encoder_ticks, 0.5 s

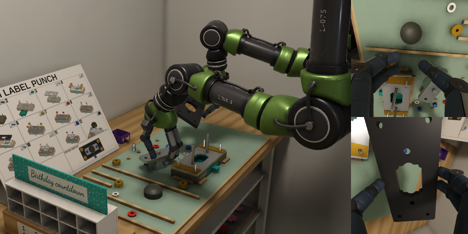R joints -16 0 106 -4 -113 -6, 500 -109 161, 51 15 -85, 79 32 53, 79, tips 0 -48 145, 12 49 146, -12 49 146. L joints -12 -13 109 -8 -57 -167, 445 160 111, 0 0 -100, 100 -2 0, 27, tips 0 23 146, 12 -21 146, -12 -22 146. Torso joints 786. Base. Camera -110 1019 630, 48 -80 -37, -85 -52 2
1869,2042,3254,2008,758,1985,79,0,-48,145,12,49,146,-12,49,146,1917,1905,3289,1957,1396,142,27,0,23,146,12,-21,146,-12,-22,146,786,0,0,2048

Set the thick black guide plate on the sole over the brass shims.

1767,2057,3246,1744,752,1566,64,0,-10,136,12,15,141,-12,16,141,1917,1905,3289,1957,1396,142,28,0,23,146,12,-22,146,-12,-22,146,787,0,0,2048
